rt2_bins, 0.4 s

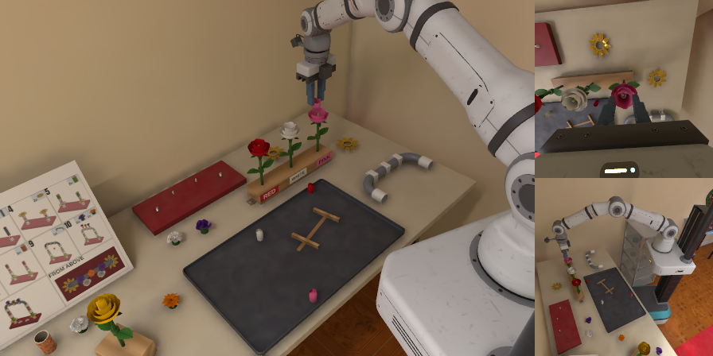R 783 8 942, 1 0 -100, 34 -94 0, 29. Base. Camera -202 500 1553, 73 -24 -63, -36 -93 -6

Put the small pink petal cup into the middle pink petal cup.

0 122 125 125 128 128 128 188 128 128 128
